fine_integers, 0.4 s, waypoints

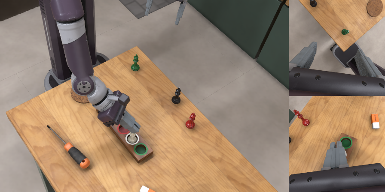R 637 -213 93, 58 40 -71, 58 -82 1, 3. L 399 73 224, 11 -29 -95, -77 -63 10, 94. Camera 1082 -602 1084, -43 40 -81, 60 79 7
63737,-21252,9261,-25850,-8244,-10738,310,39905,7322,22389,26314,-12243,3263,9400

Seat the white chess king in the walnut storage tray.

63722,-21246,9261,-25880,-8237,-10708,3610,39912,7289,22358,26311,-12243,3279,9400
